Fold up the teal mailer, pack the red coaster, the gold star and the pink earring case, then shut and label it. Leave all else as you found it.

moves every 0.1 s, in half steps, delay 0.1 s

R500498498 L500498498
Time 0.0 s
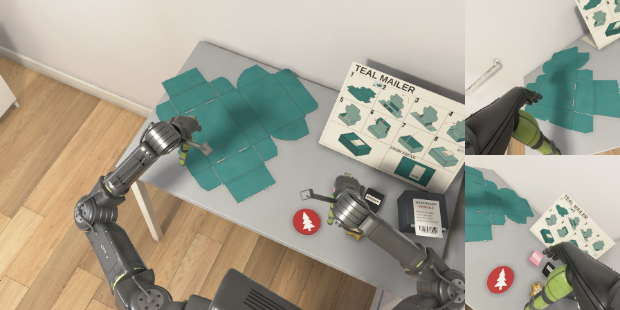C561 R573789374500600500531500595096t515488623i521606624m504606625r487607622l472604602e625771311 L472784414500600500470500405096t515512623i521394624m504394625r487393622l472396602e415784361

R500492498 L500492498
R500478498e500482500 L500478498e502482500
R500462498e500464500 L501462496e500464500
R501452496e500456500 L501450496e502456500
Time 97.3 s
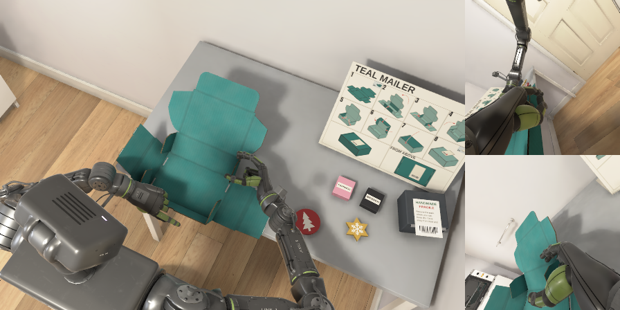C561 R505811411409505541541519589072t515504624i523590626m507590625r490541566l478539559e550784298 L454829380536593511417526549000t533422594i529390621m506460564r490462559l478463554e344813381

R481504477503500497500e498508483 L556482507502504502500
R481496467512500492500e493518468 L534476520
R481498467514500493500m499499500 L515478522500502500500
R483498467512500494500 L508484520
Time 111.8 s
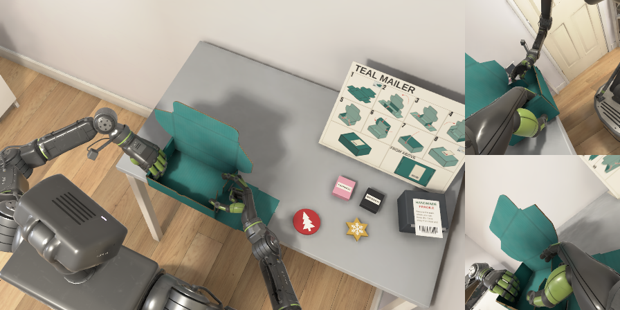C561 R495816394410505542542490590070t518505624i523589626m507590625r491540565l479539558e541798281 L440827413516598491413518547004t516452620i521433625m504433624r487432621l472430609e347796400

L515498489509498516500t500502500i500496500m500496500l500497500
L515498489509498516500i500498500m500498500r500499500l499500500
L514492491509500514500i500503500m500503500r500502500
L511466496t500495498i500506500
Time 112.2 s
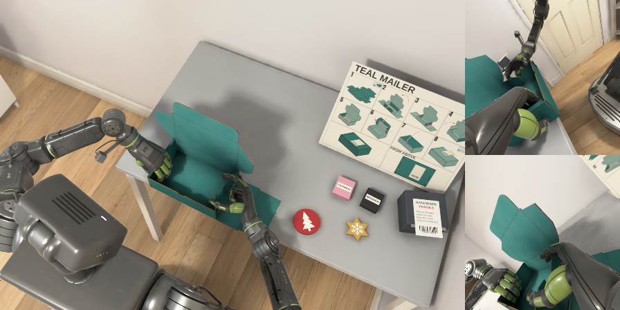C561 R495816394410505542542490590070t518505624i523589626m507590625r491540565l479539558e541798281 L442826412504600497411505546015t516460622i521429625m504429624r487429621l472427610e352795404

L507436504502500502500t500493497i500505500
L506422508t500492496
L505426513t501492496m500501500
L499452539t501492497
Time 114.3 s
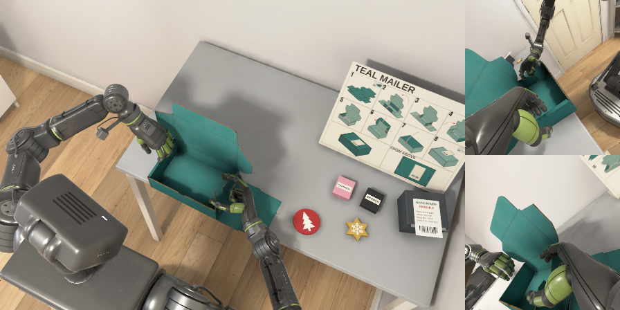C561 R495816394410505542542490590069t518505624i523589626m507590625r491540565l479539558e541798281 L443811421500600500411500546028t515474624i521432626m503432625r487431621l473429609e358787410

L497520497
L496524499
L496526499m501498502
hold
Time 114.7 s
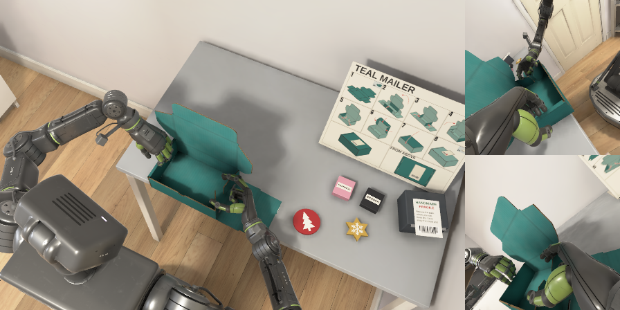C561 R495816394410505542542490590069t518506624i523589626m507590625r491540565l479539558e541798281 L443814419502600500411502546026t515474624i521432625m504435622r487431621l473429609e357789409

hold
Lm500495505
L491508502m500494506
L493488505m500493506
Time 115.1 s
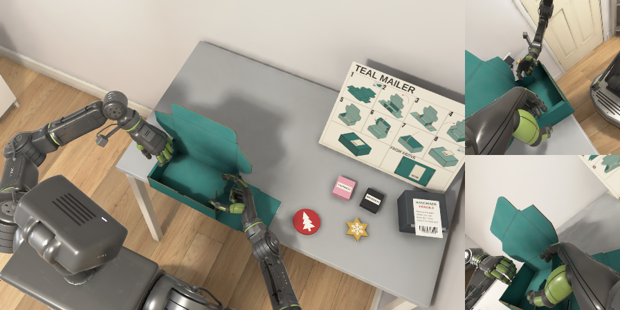C561 R495816394410505543542490590069t518506624i523589626m507590625r491540565l479539558e541798281 L444815419502600500411502546026t515474624i521432625m504436621r487431621l473429609e357789408

L500480516m500491506
L515486532m500493504
L517500533m500501499
L510514519m500504497
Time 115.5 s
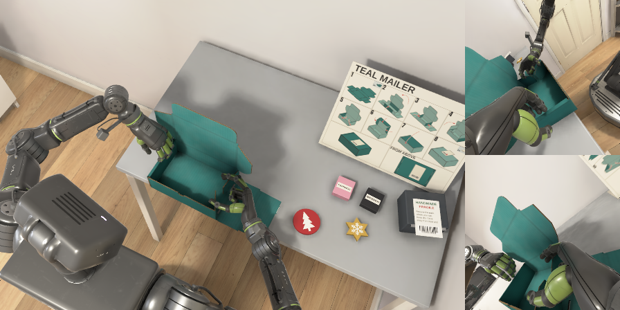C561 R494816394410505542542490590069t518505624i523589626m507589625r491540565l479539558e541798281 L444812423500600499411501546030t515474624i521432626m504427628r487431621l473429609e360788410

L503520505
L498522500
L496520499m499501500
L496516501
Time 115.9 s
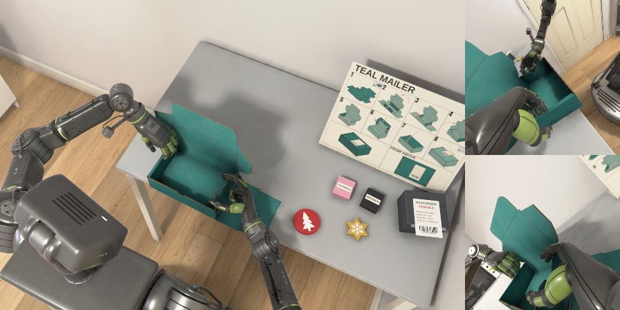C561 R495816394410505542542490590069t518505624i523589626m507589625r491540565l479539558e541798281 L446815425501600500411501546029t515475624i521431625m504431625r487431621l473429609e362789410

hold
Lm500502500r500500501
hold
Li500502499
L496486499
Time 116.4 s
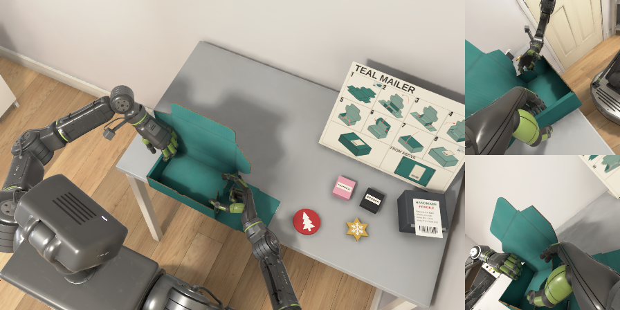C561 R495816394410505542542490590069t518506624i523589626m507589625r491540565l479539558e541798281 L446817425500600500411500546029t515475624i521431626m504431626r487430622l473429609e361789410

L496466499m501502499
L500448490502498500500i499502500e499474512
L504442472500492500500
L517448463500484500500i500500501m500499500
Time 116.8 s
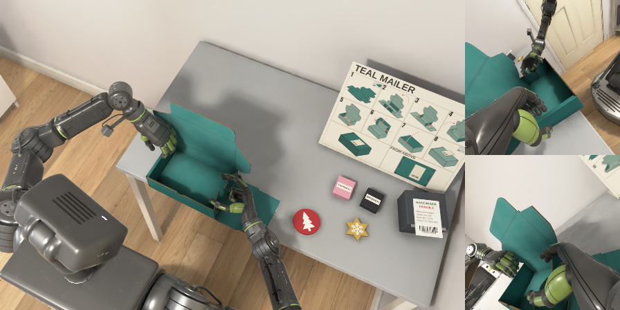C561 R495816394410505542542490590069t518506624i523589626m507589625r491540565l479539558e541798281 L446811425500600500411500546027t515475624i521432625m504433625r487431622l473429609e361786411

L535462465500474500500i500499500
L537476474500476500500
L520488486i500499500
hold
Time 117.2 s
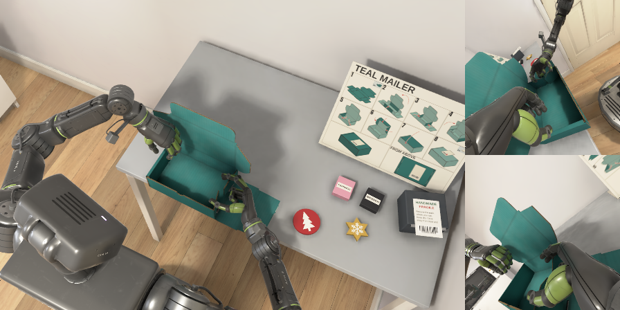C561 R495816394410505542542490590069t518506624i523589626m507589625r491540565l479539558e541798281 L453802418500600500405500530028t515475624i521432625m504432625r487431622l473429609e364784413

hold
hold
R500476498501502496500 L527512480t500513500i500488500m500487500r500489500l500489500
R503452495502502492500 L554528463t500519500i500481500m500481500r500485500l500482500
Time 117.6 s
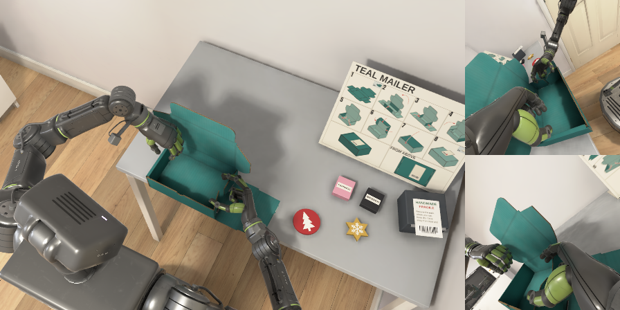C561 R495816394410505542542490590069t518506624i523589626m507589625r491540565l479539558e541798281 L453802417500600500405500530028t515475624i521431626m504432625r487431622l473429609e364784413

R509456490506504481500t499498500i500501500m500501500r500500502l500500501 L549548464l500484500
R511476486509508471500 L530566476r500490499
R512486484510510467500 L513578487
R510490484510510467500 L503578495
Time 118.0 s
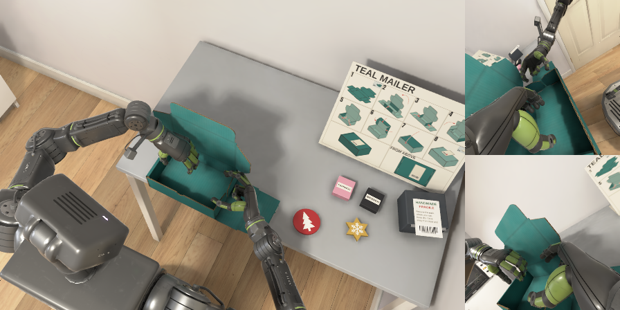C561 R497809392413516546543481588071t516504624i524590626m506590625r491540566l479539559e544793277 L463813411499600500405499530064t515493624i521413626m504413625r487415622l472411609e371790411

R509494486511508468500 L498572500
R511494486511508468500 L498562500
R512494484510510467500 L498552500
R510494484510510467500 L498538498
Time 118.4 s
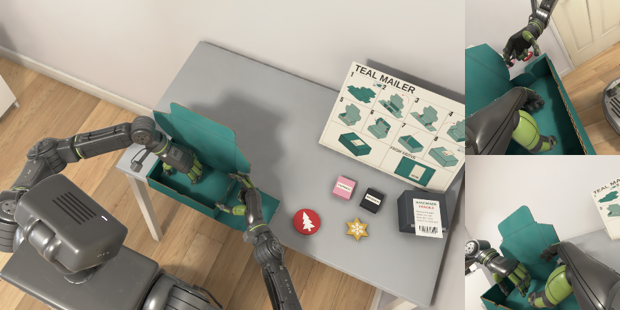C561 R500808389423533554542464583072t515504624i524590626m506590625r491540566l479539559e543792271 L463829411499600500405499530066t515494624i521413626m504413625r487412621l472411609e370797407

R508494483510508467500 L498520500
R509494486509508469500
R511496488510510467500 L496520501
R511496488510510467500 Lt500499501m499498501
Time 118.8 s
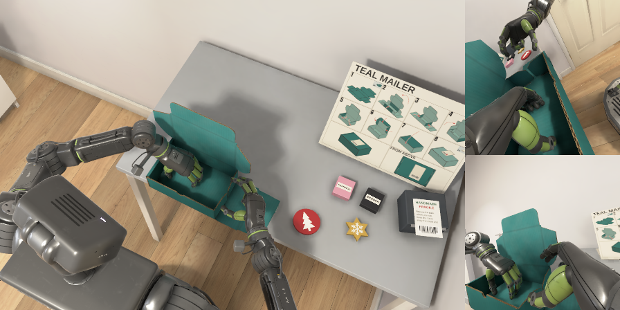C561 R503808386437546562537448577072t515504624i524590626m506590625r491540566l479539559e540792265 L464832410501600500405501530065t515494624i521414625m504414625r487412621l472411609e370798406

R511496488510508467500 Li500498500
R511498488509508469500
R509498488509508469500 Li500497500m499497501
R509496488510510467500
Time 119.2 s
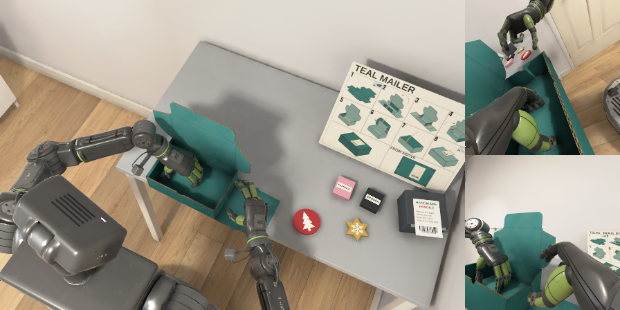C561 R506808383454555570527434570072t515504624i524590626m506590625r491540566l479539559e536793259 L464832410500600500405500531065t515494625i521414625m504414625r487412621l472411609e370798406

R511496488510510467500 Li501497500
R510498490508508467500 Lm499496501
R510500490508510467500 Li501496500
R509498488510510467500
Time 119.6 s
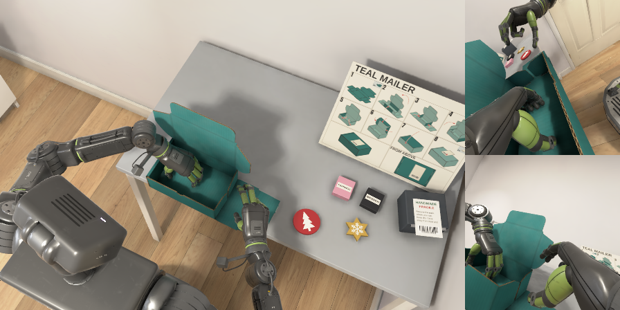C561 R509807380474560576514424564072t515503624i524590626m506590625r491540566l479539559e531796254 L464832410500600501405500531065t515494625i521413625m504414625r487412621l472411609e370798406

R509498488510508467500 Lm499495502
R509500490509508471500
R505500495504506482500 Lt501499500i500499500
R502500500501502494500 Li500501500
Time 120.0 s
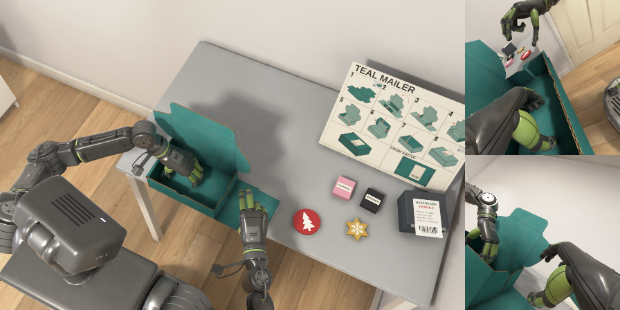C561 R512807377494558581499419558072t515504624i524590626m506590625r491540566l479539559e523800249 L464832410501600501405500531067t515494625i522410625m504414625r487412621l472411609e370798406

Li499502500m499494502
hold
hold
Li500501500m499493501
R501500506 Lt501498500
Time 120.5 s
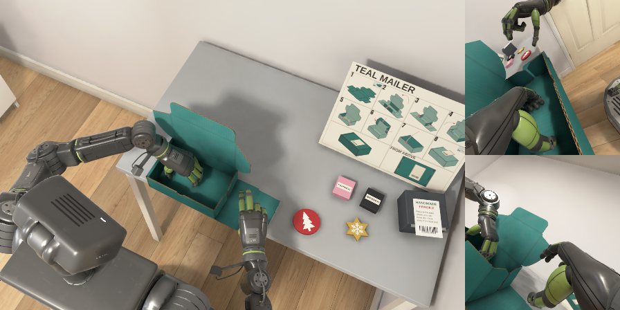C561 R513807376497557582498418557072t515504624i524590626m506590625r491540566l479539559e522800249 L464832410501600501405501531066t515494624i521412625m504414625r487412621l472411609e370798406

R498500508
Lm500493502
R499500504
Lm499492502
hold
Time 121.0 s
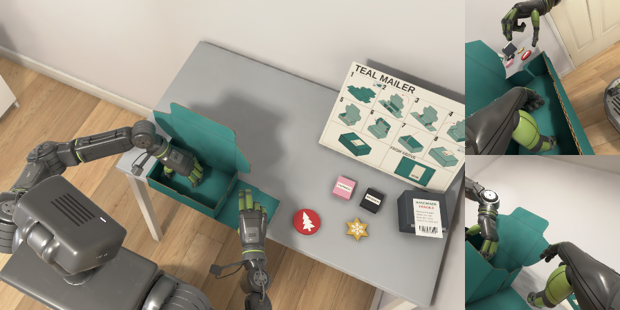C561 R512807377496557582498418557072t515504624i524590626m506590625r491540566l479539559e522801249 L464832411501600501405501531066t515494624i521412625m504413625r487412621l472411609e370798406

Ri500501500
Rt500497500i500504500m500502500r499499502l500500501
Rt500492500i499508500m499507500r499498518l501496509
Rt500487500i498510500m498512501r497520546l500505533 Lm499491502
Rt500487499i498509499m498514500r497554552l496534547
Ri498507499r498566534l491564533
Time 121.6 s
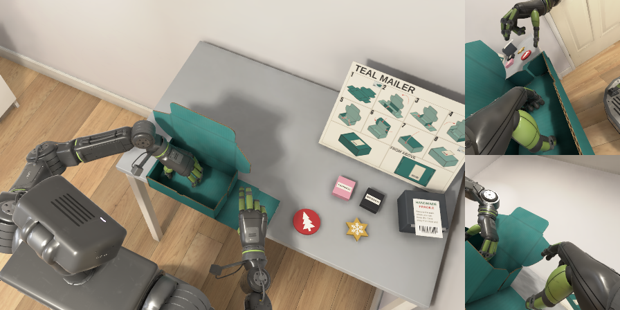C561 R512807377496557582498418557092t515493624i522600626m505599626r489546601l479537582e522801249 L464832411501600501405501531066t515494624i521413625m504413625r487412621l472411609e370798406

Rl494554512
Rr501518499l497530496
Rr500507499l500511496 Lt501499501
R500504516
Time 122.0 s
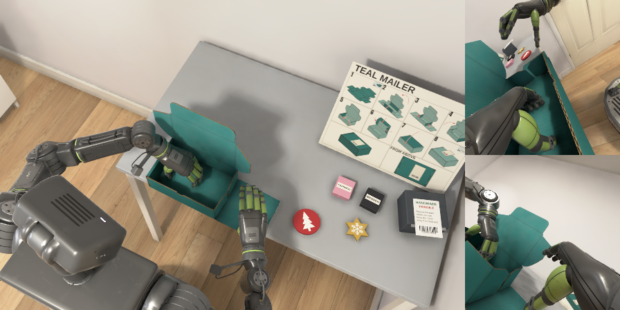C561 R512807377496557582498418557096t515488623i521604625m504606625r488604622l473598605e522801249 L464832411501600501405501531066t515494624i521413625m504413625r487412621l472411609e370798406

R499516547l500504498
R500526574l500503498 Lm499490501
R500528582
R503522577500498500500
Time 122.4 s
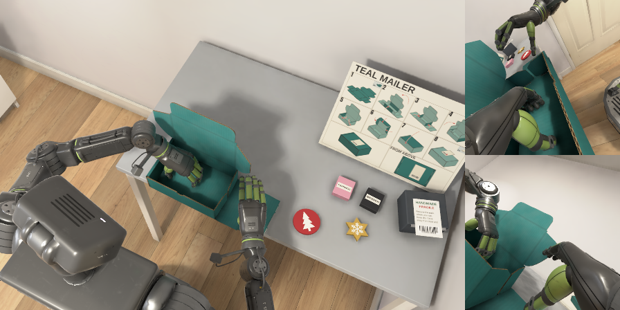C561 R512811388496557582498418557096t516488623i521604625m504606625r487607622l472604602e525805258 L464832411501600501405500531065t515493625i521413625m504413625r487412621l472411609e370798406

R511512566l500499501 L496522499t501500500
R516506557r502498500
R518502555r503498500 Lt500499500i500501500m500497501
R514500546l500501500 Lt500494500i500504500m501502500
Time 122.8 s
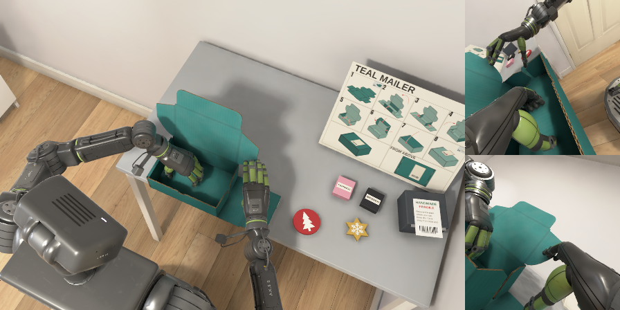C561 R516813402496557582498418557096t515488623i521604625m505605625r484607622l472603603e529809273 L464832411501600501405500530067t515494625i521413625m503411625r487412621l472411609e370798406

R506498526r504501500 Lt500490500i500506500m502505500
R498498498m499503500
R491500467m499503500r500501500 L493522496498500502500t500491500i500504500m501504500
R484500445 Lt500492500i500503500
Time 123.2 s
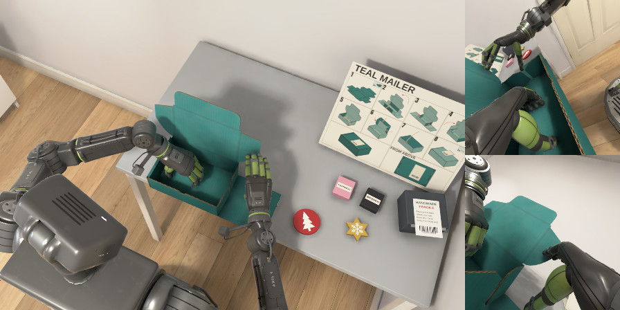C561 R517813405496557582497418557096t515488623i521604625m504606625r489607622l472603603e531809278 L464832411501600501405500530066t515494625i521414625m504412625r487412621l472411609e370798406

R481500438 Lt500494500i500502500m500502500
R485502433m500499500 Lt501495500i500501500
R494506421 Lt501496500m500501500
R502510410 Lt501497500i501500500
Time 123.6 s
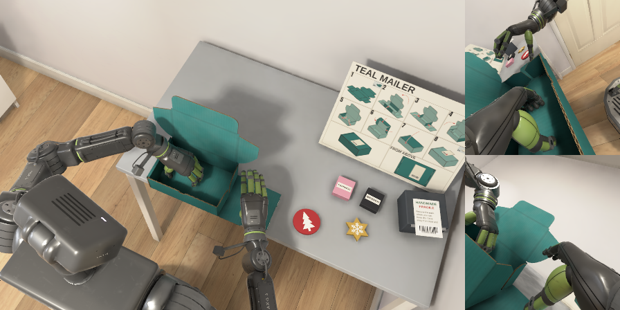C561 R514814390496557582497418557096t516488623i521604625m503607625r488607622l472603603e526808264 L464832411501600501405500530066t514494624i520414625m504413625r487412621l472411609e370798406

R503514406
R503514406e420484412 Lt501497500i501499500
R505514407 Lt501498501m500500501
R504524413502504500500
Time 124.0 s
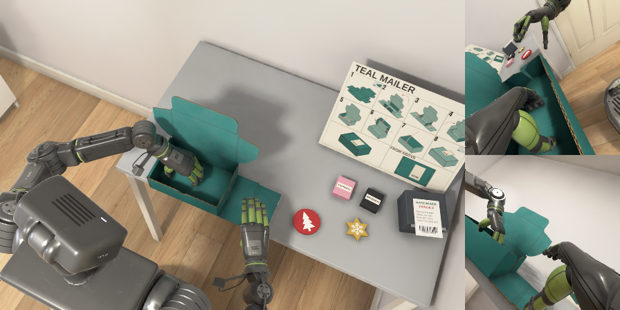C561 R514817369496557582497418557096t516488623i521604625m503607625r488607622l472603603e512804244 L464832411501600501405500530066t514494624i520414625m504413624r487412621l472411609e370798406

R500548430506508499500 L494520499
R499572451513512499500 Lt501498500
R497590477517516498500
R493600494521518499500e395556554
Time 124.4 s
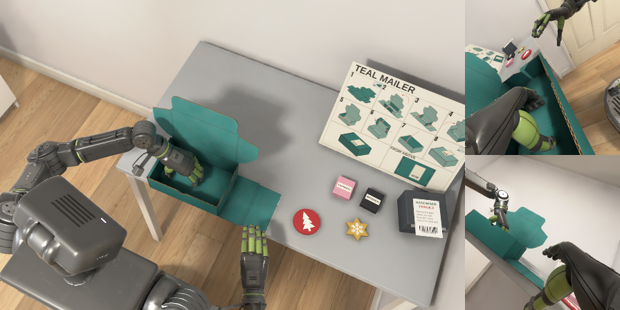C561 R515828354503551586500414551096t515488623i521604625m503607625r488607622l472603603e486807236 L464832411501600501405500530066t514494624i521414625m503413625r487412621l472411609e370798406

R490600500521520499500e434546557
R492600500518520500500e464538551 Lt501499500
R492602500518518500500e486538554
R494584499517516498500e501530548
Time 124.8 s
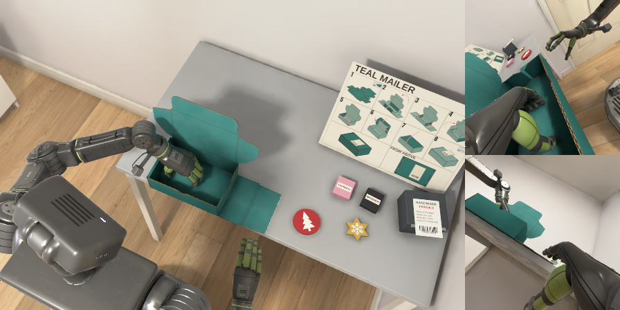C561 R513850354516536592506407536096t515488623i521604625m503607625r488607622l472603603e469817248 L464832411501600501405501530066t514494624i521414625m503413625r487412621l472411609e370798406

R498544500e504516526
R500512502500502500500e503504505
hold
hold
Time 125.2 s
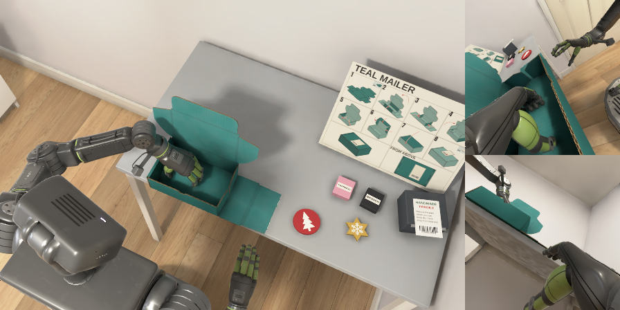C561 R513858353522530593507405530096t515488623i521604625m503606625r488607622l472603603e469822255 L464832411501600501405501530066t514494624i521414625m503413625r487412621l472411609e370798406

hold
hold
R502500500
hold
hold
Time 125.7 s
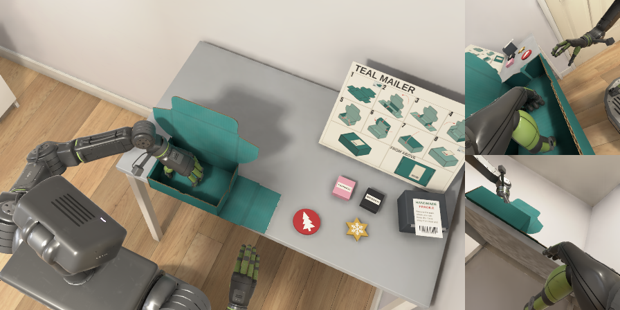C561 R513858353522531593507405530096t515488623i521604625m503606625r488607622l472603603e469822254 L464832411501600501405501530066t514494624i521414625m503413625r487412621l472411609e370798406

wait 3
L494504499
L497488495
L512486476498504502500
L528490457500506500500i500499500m501500500
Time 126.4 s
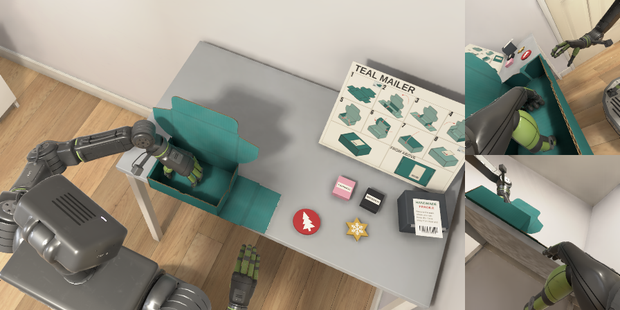C561 R513858354522531593507405530096t515488623i521604625m503606625r488607622l472603603e469822254 L464831410500600500405500530065t515493624i521414625m503413625r487412621l472411609e370798406

L535498444500508500500
L533500446500508500500
L517500455
L499500461500504500500
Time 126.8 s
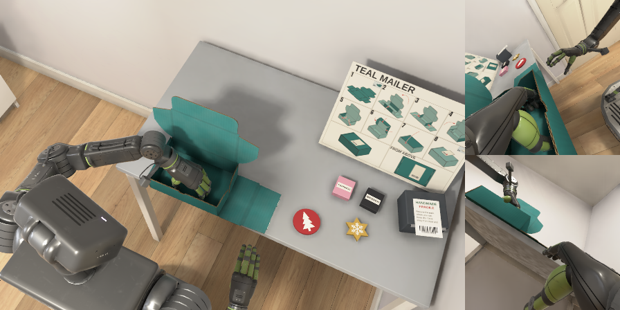C561 R513858353522531593507405530096t515488623i521604625m503606625r488607622l472603603e469822254 L471831398500600500407500536066t515493624i521413625m504413625r487412621l472411609e376800406

L487500466t500501500
L484500472
L484496496500502500500
L484492525500500500500
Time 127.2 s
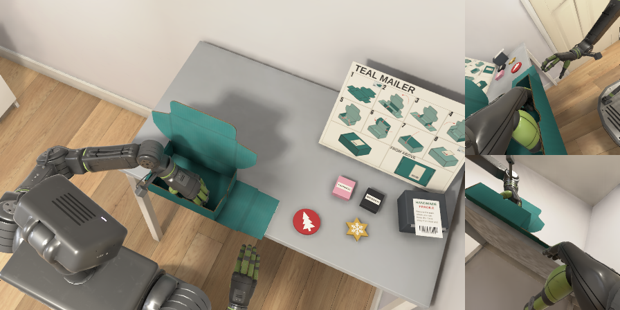C561 R513858353522531593507405530096t515488623i521604625m503606625r488607622l472603603e469822254 L468831392500600500407500537066t515494624i521413625m504413625r487412621l472411609e375801404

L478490550500494500500
L474494562500486500500
L474500558500484500500
L477508546500486500500
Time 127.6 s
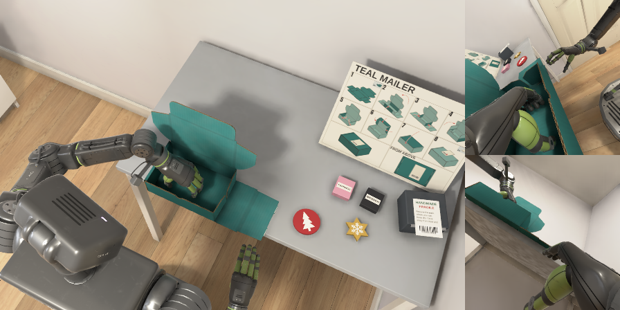C561 R513858353522531593507405530096t515488623i521604625m503606625r488607622l472603603e469822254 L464829403500600500405500531066t515494624i521413625m504413625r487412621l472411609e370799406

L486522524500492500500
L496532507
L500522500
hold
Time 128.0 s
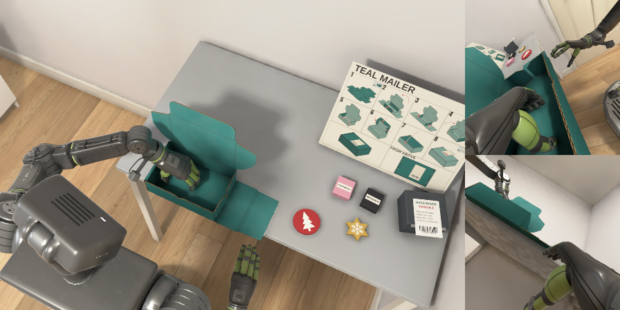C561 R513858353522531593507405530096t515488623i521604625m503606625r488607622l472603603e469822254 L462832407501600500403501526067t515495624i521413625m505414625r487412621l472411609e367799405

Lt500498501m499498501
Li500500501
Lm499497501
hold
Lm499497501
R504500501500496500500 Lt500498500m499497501
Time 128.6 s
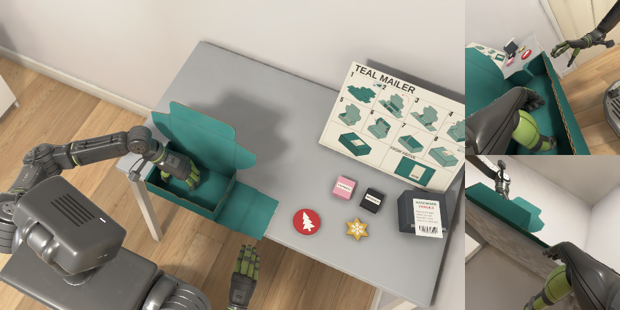C561 R513858353522531593507405530096t515488623i521604625m503606625r488607622l472603603e469822254 L462832407501600500403501526066t515494625i521413626m504414625r487412621l472411609e367799405

R511498507500494500500e532498493
R518494527e547502501 Lm499497501
R525492545e540508513
R521486544 Lm499496501
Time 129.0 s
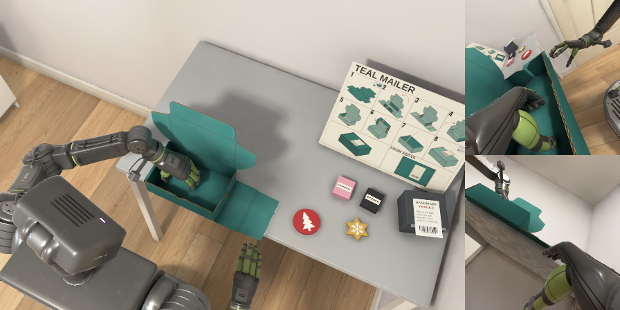C561 R515858355519531593506405530096t515488623i521604625m503606625r488607622l472603603e475822254 L461832407501600500403501526066t515494624i521413626m504414625r487412621l472411609e367799405

R517478533 Lt501497500
R512462517500496500500 Li500500499
R509448504498490500500
R510436502496482501500m500502500
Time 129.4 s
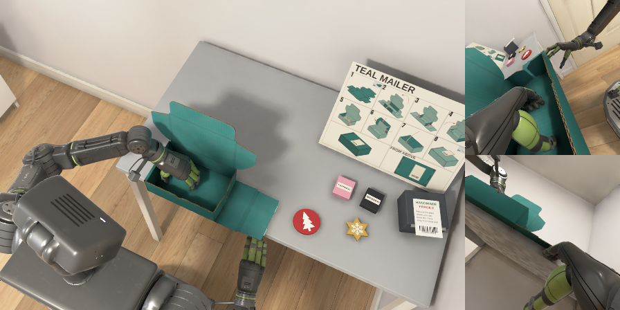C561 R519853362518531593506405530096t515488623i521604625m504605625r488605622l472603603e480823255 L461832407501600500403501526066t515494624i521412626m504413625r487412621l472411609e367799405

R509432506494474501500
R503440507494470501500 Lt501497501m500496502
R496448507492468500500 Lm500495502
R494454509492468500500 Li500500501
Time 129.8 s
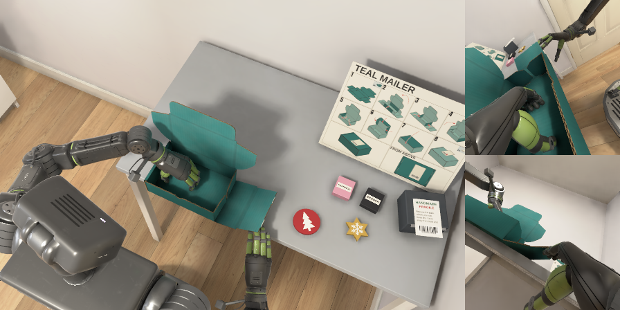C561 R519839362501534594500406534096t515488623i521604625m504606626r488607622l472603603e493816248 L462832407501600501403501526066t515495624i521413625m504413625r487412621l472411609e367799405

R493464511494472501500i501503499
R496480507496484501500i501505499
R497492503i501505498 Lt500496500
Ri501505498 Lm499494502
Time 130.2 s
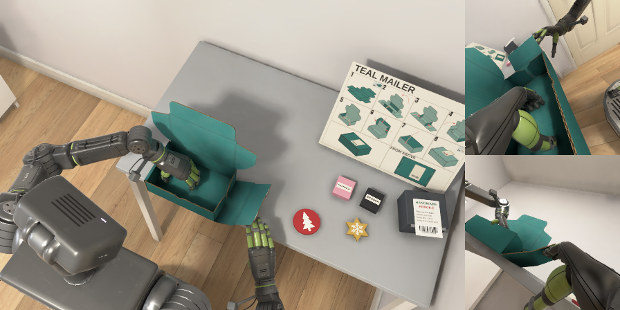C561 R518832364484539591493408539096t515488623i521603625m504607625r488607622l472603603e508809246 L462832407501600501403500526066t515495625i521413626m504414625r487412621l472411609e367799405

Ri501505499
Ri501504499 Li500500499m499493501
Rt500505501i501500500m500497500r500498500l500498501 Lt500496500
R496490507498488498500t500510502i500488502m500488500r500488500l500496502
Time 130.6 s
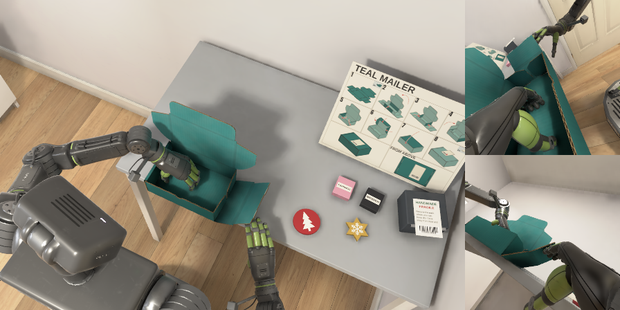C561 R517832363483539590493408539096t515488623i521607624m504607625r488607622l472603603e508808246 L462832407501600501403501526066t515494625i521413626m504413625r487412621l472411609e367799405

R493478513493474496500l500496502 Lt500496500
R490472516489468495500t499507501i500494501m500496500r500495500l500495502 Li500500501
R488472518490466498500t499504500i500498500m500496500r500497500
R487474522490464498500 Lm499493502
